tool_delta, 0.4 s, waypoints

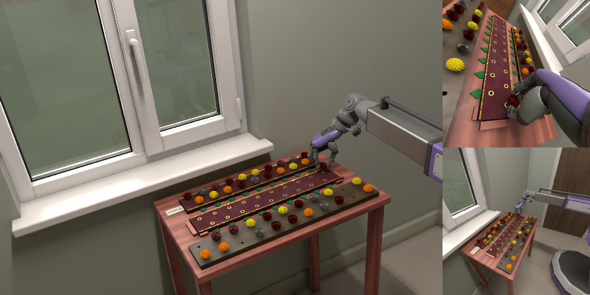R 261 755 1268, 0 100 0, -100 0 9, 21, tips 15 29 122, 24 64 123, 6 65 123, -8 28 65, -16 31 57. Camera 804, -5 46 89, 99 12 0

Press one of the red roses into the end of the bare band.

R501500501500500500485t501512497i499494499m500493498r500501498l501500501
